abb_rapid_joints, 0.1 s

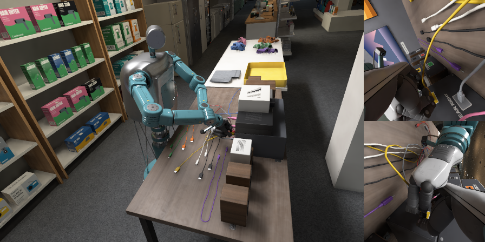R joints 81 53 -90 87 106 -32 -90, 601 -235 106, 62 -1 -78, -6 100 -6, 6, tips 16 33 107, 18 62 109, 7 45 62. L joints 66 -17 -89 53 -15 -29 4, 581 -240 109, 93 -6 -35, 7 100 0, 0, tips 16 -36 106, 19 -54 109, 7 -45 62. Torso joints 301. Base. Camera 740 -1224 830, -34 78 -52, 94 33 -12
T_ROB_R: MoveAbsJ [80.9,53.3,-89.7,86.7,106.3,-32.0,-89.6], vmax, fine, tool0;
T_ROB_R: g_MoveTo 5.8;
T_ROB_R: Set_thumb [15.9,32.9,106.7];
T_ROB_R: Set_index [18.5,61.9,108.7];
T_ROB_R: Set_middle [6.6,45.4,62.4];
T_ROB_L: MoveAbsJ [66.0,-16.6,-89.4,53.2,-14.8,-29.4,4.2], vmax, fine, tool0;
T_ROB_L: g_MoveTo 0.0;
T_ROB_L: Set_thumb [16.3,-36.3,106.2];
T_ROB_L: Set_index [18.9,-53.5,109.4];
T_ROB_L: Set_middle [6.5,-44.7,62.4];
Set_torso [301.3];
Set_base [0.0,0.0,0.0];

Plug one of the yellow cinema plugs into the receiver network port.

T_ROB_R: MoveAbsJ [80.7,52.0,-89.2,84.7,106.9,-32.2,-90.2], vmax, fine, tool0;
T_ROB_R: g_MoveTo 0.0;
T_ROB_R: Set_thumb [20.5,59.9,88.1];
T_ROB_R: Set_index [24.6,34.0,85.7];
T_ROB_R: Set_middle [6.6,45.5,62.3];
T_ROB_L: MoveAbsJ [66.3,-17.2,-89.1,50.6,-14.9,-27.6,4.5], vmax, fine, tool0;
T_ROB_L: g_MoveTo 0.2;
T_ROB_L: Set_thumb [21.7,-63.5,85.0];
T_ROB_L: Set_index [25.9,-25.7,83.3];
T_ROB_L: Set_middle [6.5,-44.8,62.3];
Set_base [0.1,0.0,0.0];
